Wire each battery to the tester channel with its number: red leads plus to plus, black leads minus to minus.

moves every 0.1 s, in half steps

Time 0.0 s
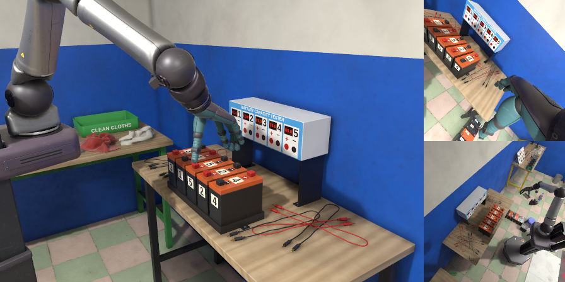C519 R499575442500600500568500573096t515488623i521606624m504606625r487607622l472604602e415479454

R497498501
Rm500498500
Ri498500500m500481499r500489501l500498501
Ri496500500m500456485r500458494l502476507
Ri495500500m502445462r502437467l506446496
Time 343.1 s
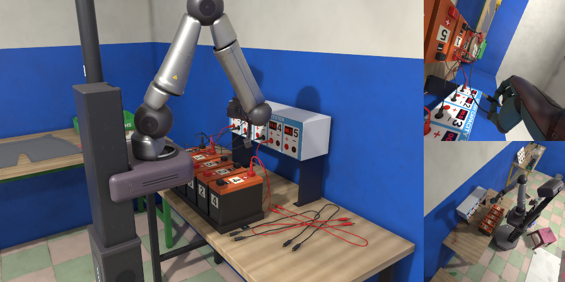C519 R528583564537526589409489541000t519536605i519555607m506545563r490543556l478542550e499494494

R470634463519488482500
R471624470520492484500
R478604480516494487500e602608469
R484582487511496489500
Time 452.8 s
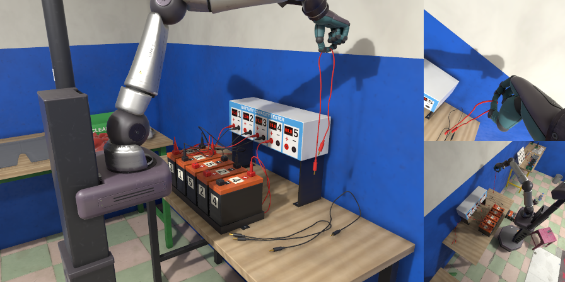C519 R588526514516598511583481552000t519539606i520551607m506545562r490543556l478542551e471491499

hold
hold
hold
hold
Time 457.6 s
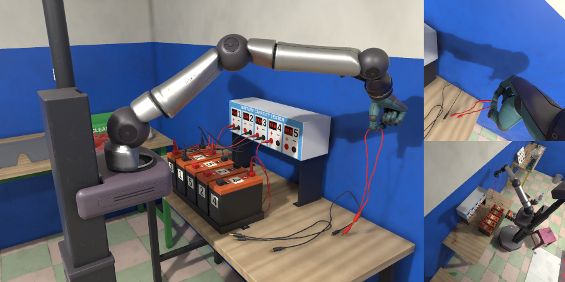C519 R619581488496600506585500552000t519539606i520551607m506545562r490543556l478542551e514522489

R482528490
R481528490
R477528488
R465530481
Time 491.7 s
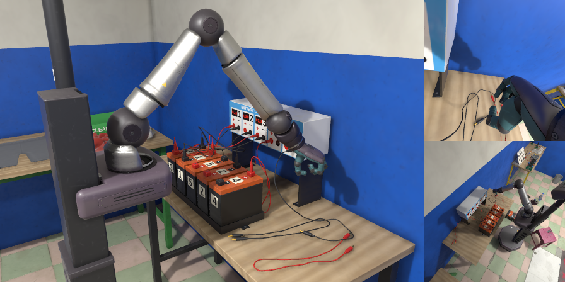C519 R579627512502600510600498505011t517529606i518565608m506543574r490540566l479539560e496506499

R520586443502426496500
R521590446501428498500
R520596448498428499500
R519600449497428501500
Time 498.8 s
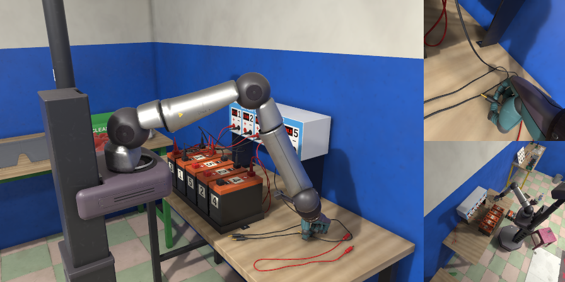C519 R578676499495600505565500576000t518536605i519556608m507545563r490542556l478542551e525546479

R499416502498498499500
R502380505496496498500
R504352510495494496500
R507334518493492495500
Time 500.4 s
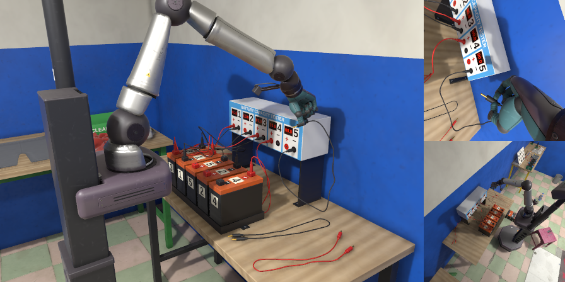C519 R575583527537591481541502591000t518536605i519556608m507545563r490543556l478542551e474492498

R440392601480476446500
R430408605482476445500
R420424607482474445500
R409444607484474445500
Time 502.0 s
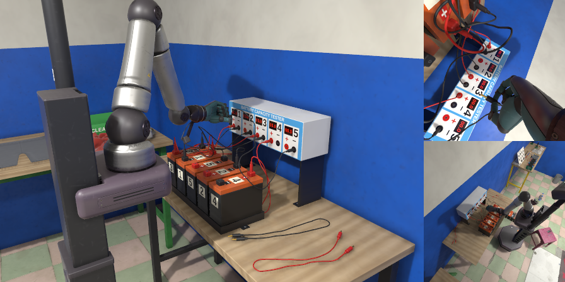C519 R519591575598519501500497600000t517537605i519556608m507545563r490543556l478542551e450496522

R448628504501498477500
R466608499501498483500
R480586496
R489558495500500494500
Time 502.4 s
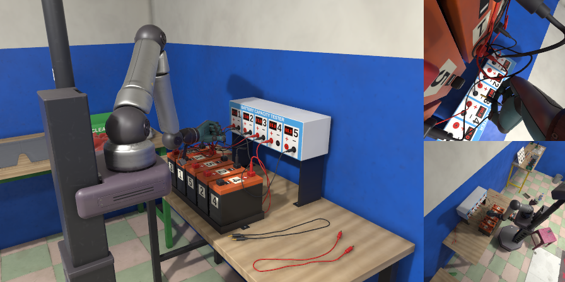C519 R513610575600509502498497600000t517537605i519556608m507545563r490543556l478542551e449514543

R495534496
R499516497501500498500t504521487i506477481
hold
hold
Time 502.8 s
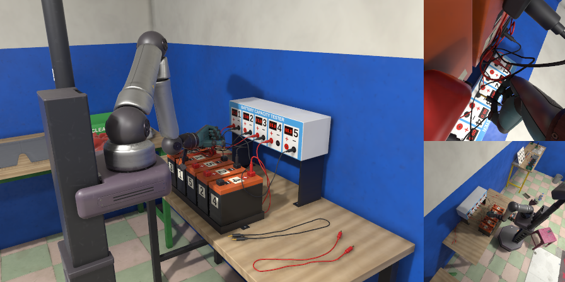C519 R512613575600508502498497600000t517536605i519556608m507545563r490543556l478542551e450519547

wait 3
R500498496
R500498494
hold
hold
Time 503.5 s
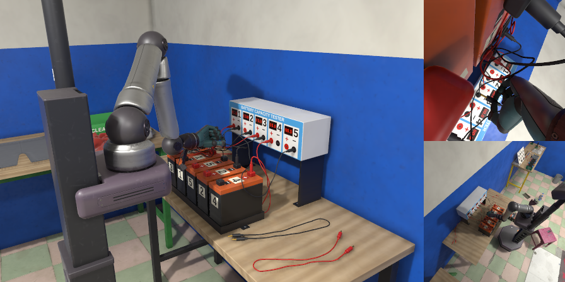C519 R512613575600508502498497600000t518536605i519556608m507545563r490543556l478542551e450519547

hold
hold
R497512497
R498524495
R496534494502500501500
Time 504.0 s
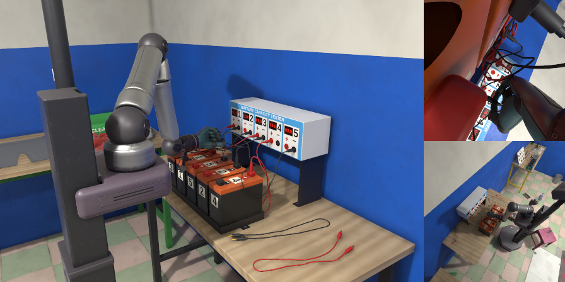C519 R512615575600508502498497600000t518536605i519556608m507545563r490543556l478542551e450521548

R498536495t504524484i506477482
R498532495
R499526497
R499518497
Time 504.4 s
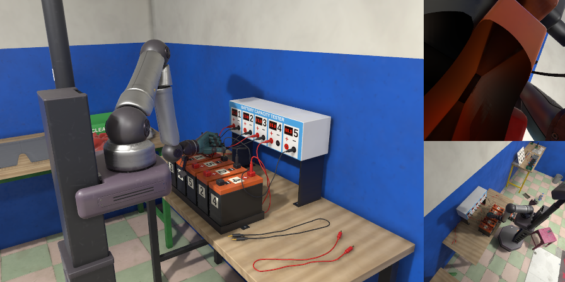C519 R512620575600508502498496600000t518537605i519556608m507545563r490543556l478542551e451526551

hold
hold
hold
hold
R499510497503500499500
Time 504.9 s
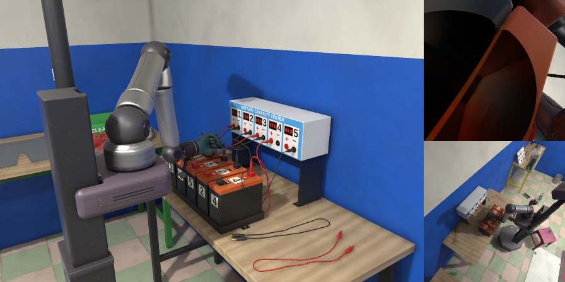C519 R512621575600508502498496600000t518537605i519556608m507545563r490543556l478542551e451528552

R499518497505500498500
R499528497508500497500
R500530496512502498500
R498530495512502498500
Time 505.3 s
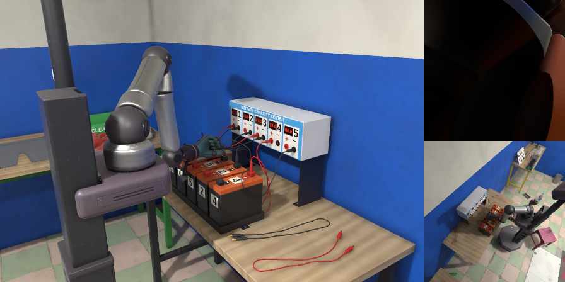C519 R512624575600507502499491600000t516537605i519556608m507545563r490543556l478542551e452532554

R498532495509502499500
hold
hold
hold
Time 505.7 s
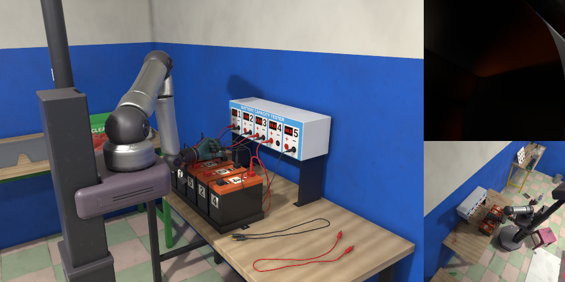C519 R512625575600506501499487599000t513538605i519556608m507545563r490543556l478542551e453536556

hold
R498510495t506518489i504481487
R497502497t502506497i501493497
R493500497t500499500i500501500
R484498496500500500500t501497500i500503500
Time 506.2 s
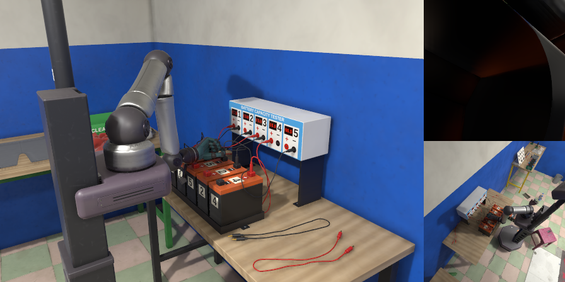C519 R512625575600507501499487599000t512536605i518558609m507545563r490543556l478542551e452535555

R471494496t501495501i500504499
R460488496
R456484497t501498500i499503499m500499503r500499502l500499501
R460482496t503500500m500499506r500500504l500500503
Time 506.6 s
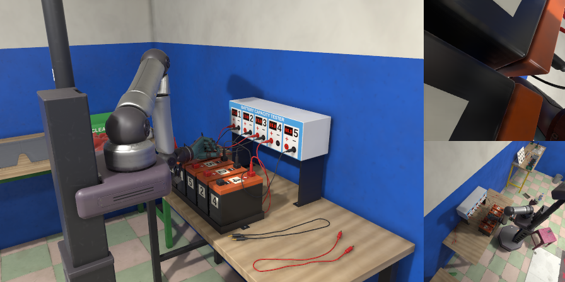C519 R506624574600507501499487599006t513532606i518562608m507544564r490543557l478541552e450534555

R473486497t504500500i500501500m500500507r500499504l500499504
Rm500500506r500499503
Rm500500506r500497504l501497504
Rt501500500r500498504l501498503
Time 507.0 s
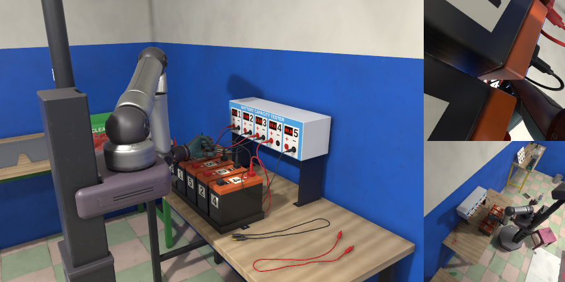C519 R504623574600507501499487599006t516532606i518562608m507544572r490540562l478539557e448532555

Rr500499504l501499503
hold
R499496497t501498501i500501500r500500502l500500502
R497484492l500500501
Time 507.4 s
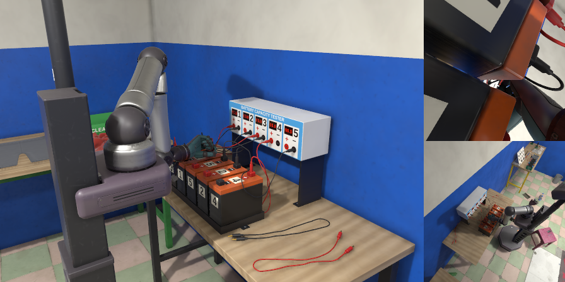C519 R504623574600507501499487599007t517531606i518563608m507544574r490540566l479539559e448532555

R495466487501500503500
R499440478502500510500
R506414470504500517500
R523390462507506525500
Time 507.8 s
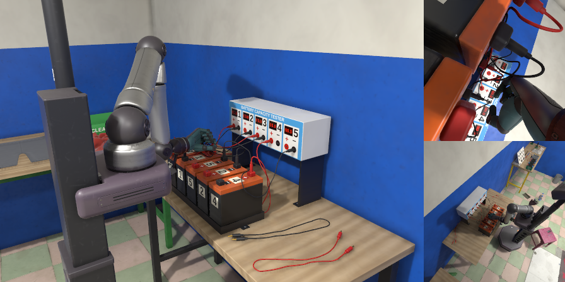C519 R504614572599512502500486599008t518530607i518563608m507544574r490540566l479539560e448523550

R537374455510514528500
R548370449512522533500
R558372444514528534500
R570380438517532537500
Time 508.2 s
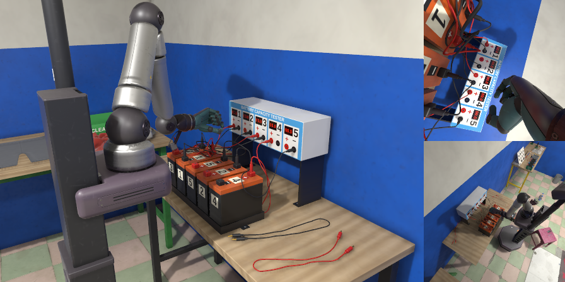C519 R512595564595529492514481597008t518530607i518563608m507544574r490540566l479539560e451498526

R577390435519536538500
R587408428521540542500
R593426424523542542500
R601450421528544542500
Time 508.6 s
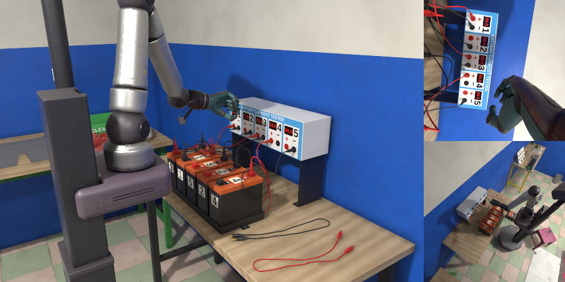C519 R525582553583551476539477589008t518530607i518563608m507544574r490540566l479539560e449486499

R606470419530546543500
R609494418530548541500
R611514417530546541500
R611536417531546539500
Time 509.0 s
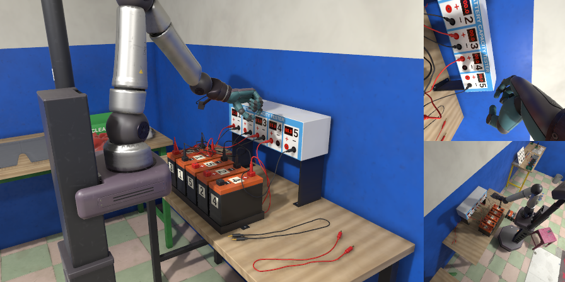C519 R541582540562572468565477572008t518530607i518563608m507544574r490540566l479539560e450484492

R610554419532544537500
R608570420533544536500e569526553
R606582423534542534500e582534557
R604592424534542532500e598544555
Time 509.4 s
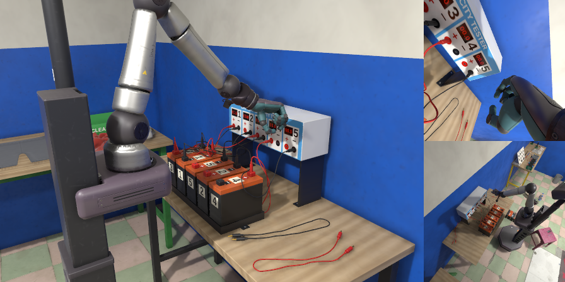C519 R555592530541586469582480554008t518530607i518563608m507544574r490540566l479539560e460487499

R600600427535540530500e612552543
R597608430535538526500e625558527
R593614433535536526500e634566507
R591618439534534523500e640572483
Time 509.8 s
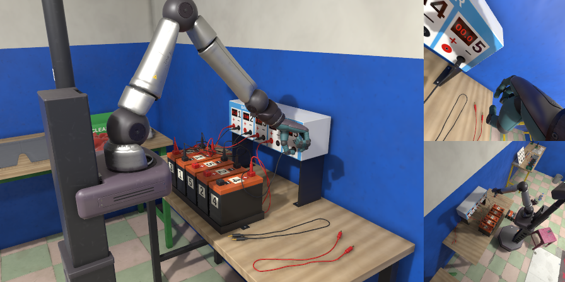C519 R570608520521595479594487532008t518530607i518563608m507544574r490540566l479539560e478496505

R590624440535534521500e642582462
R589628444533534518500e642590447
R587632448532532516500e634600439
R582636454531532513500
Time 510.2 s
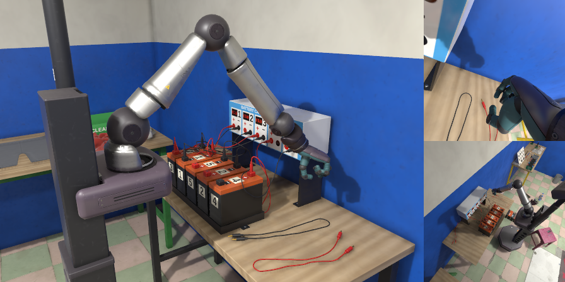C519 R586631512506600495599495511008t518530607i518563608m507544574r490540566l479539560e500509500

R578638459528532512500
R570636467522530509500
R560628476513526505500
R543608486506518502500
